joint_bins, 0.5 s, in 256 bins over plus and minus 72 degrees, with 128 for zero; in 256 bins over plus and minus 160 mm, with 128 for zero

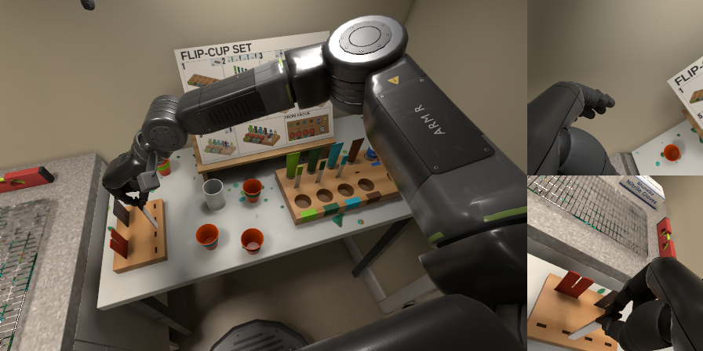R joints 100 7 -110 88 102 -31 -2, 427 151 178, 1 6 -100, 20 98 6, 0, tips 15 41 124, 17 55 125, 7 44 64, -10 42 57, -22 41 52. L joints 107 13 -56 62 57 -104 39, 583 95 513, 0 0 -100, -100 0 0, 96, tips 15 12 123, 21 -106 124, 4 -106 125, -13 -107 122, -28 -104 102. Torso joints 351. Base. Head -17 50. Camera 71 -20 618, 61 -19 -77, -29 -96 0

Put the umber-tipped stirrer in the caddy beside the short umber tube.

147 157 109 166 83 136 192 0 128 128 128 128 128 128 128 129 128 128 129 128 128 128 128 128 128 128 128 128 128 128 255 128 128 128 128 128 128 128 128 128 128 128 128 128 128 128 127 128 128 128 128 128
